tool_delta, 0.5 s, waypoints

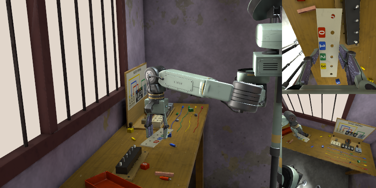R 50 444 1260, 0 100 1, -89 -1 46, 57. Base. Camera 556, -1 21 98, 100 4 0

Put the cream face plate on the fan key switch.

R610431504500501516487 B500500500
